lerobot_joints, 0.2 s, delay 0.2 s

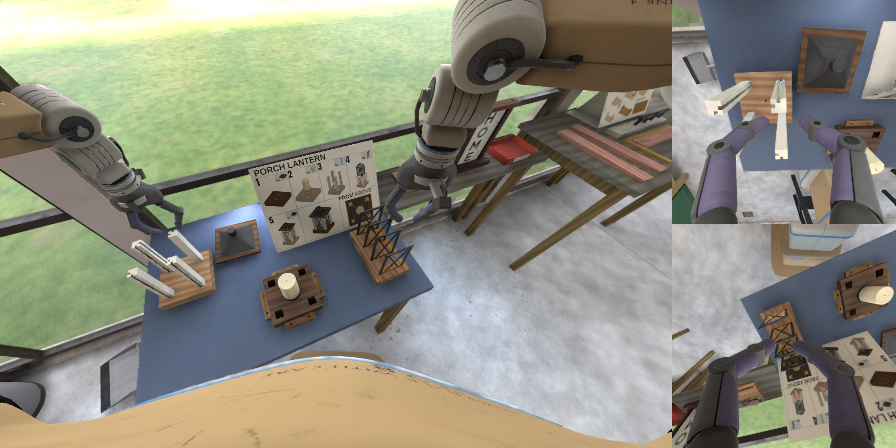R joints 111 15 -99 96 -84 19 81, 384 -139 345, 0 0 -100, 0 100 0, 19, tips 0 -18 146, 0 18 146. L joints 103 48 -125 73 -68 16 -130, 428 461 223, -1 -1 -100, 42 -91 1, 33, tips 0 25 146, 0 -25 147. Torso joints 627. Base. Camera 91 4 708, 60 1 -80, 3 -100 0
{"right_j1.pos": 111.0, "right_j2.pos": 14.5, "right_j3.pos": -99.3, "right_j4.pos": 96.5, "right_j5.pos": -83.9, "right_j6.pos": 19.5, "right_j7.pos": 81.4, "right_grip.pos": 15, "right_thumb_x.pos": 0.0, "right_thumb_y.pos": -18.4, "right_thumb_z.pos": 145.8, "right_index_x.pos": 0.0, "right_index_y.pos": 17.6, "right_index_z.pos": 146.4, "left_j1.pos": 103.2, "left_j2.pos": 48.0, "left_j3.pos": -124.9, "left_j4.pos": 73.1, "left_j5.pos": -68.2, "left_j6.pos": 16.0, "left_j7.pos": -130.0, "left_grip.pos": 27, "left_thumb_x.pos": 0.0, "left_thumb_y.pos": 25.1, "left_thumb_z.pos": 146.3, "left_index_x.pos": 0.0, "left_index_y.pos": -25.0, "left_index_z.pos": 146.7, "t1.pos": 627.0, "forward.pos": 0.0, "left.pos": 0.0, "turn_left.pos": 0.0}

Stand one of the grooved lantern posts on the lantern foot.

{"right_j1.pos": 111.1, "right_j2.pos": 14.6, "right_j3.pos": -99.2, "right_j4.pos": 96.5, "right_j5.pos": -83.9, "right_j6.pos": 19.5, "right_j7.pos": 81.4, "right_grip.pos": 16, "right_thumb_x.pos": 0.0, "right_thumb_y.pos": -18.6, "right_thumb_z.pos": 145.9, "right_index_x.pos": 0.0, "right_index_y.pos": 18.0, "right_index_z.pos": 146.5, "left_j1.pos": 101.6, "left_j2.pos": 47.7, "left_j3.pos": -125.6, "left_j4.pos": 70.2, "left_j5.pos": -66.6, "left_j6.pos": 16.2, "left_j7.pos": -132.0, "left_grip.pos": 26, "left_thumb_x.pos": 0.0, "left_thumb_y.pos": 25.3, "left_thumb_z.pos": 146.4, "left_index_x.pos": 0.0, "left_index_y.pos": -24.7, "left_index_z.pos": 146.7, "t1.pos": 627.0, "forward.pos": 0.0, "left.pos": 0.0, "turn_left.pos": 0.0}
